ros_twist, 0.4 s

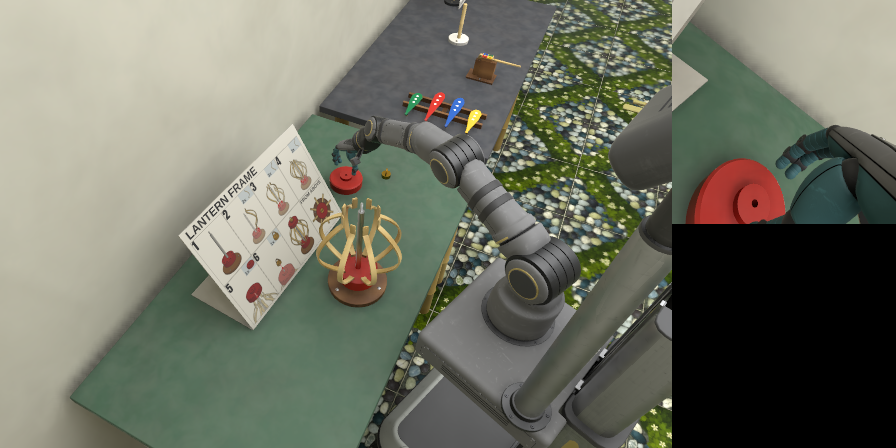R 684 -107 68, -1 0 -100, 100 0 -1, 51, tips 13 7 104, 20 71 105, 5 71 105. Base. Camera -57 639 1066, 46 -44 -77, -69 -72 0

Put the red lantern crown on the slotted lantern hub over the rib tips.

twist: {linear: {x: 0.000, y: -0.001, z: -0.064}, angular: {x: -0.01, y: -0.02, z: 0.00}}
gripper: {position: 0.051}
thumb: {thumb_x: 0.000, thumb_y: 0.000, thumb_z: 0.000}
index: {index_x: 0.000, index_y: 0.000, index_z: 0.000}
middle: {middle_x: 0.000, middle_y: 0.000, middle_z: 0.000}
cmd_vel: {linear: {x: 0.000, y: 0.000}, angular: {z: 0.000}}
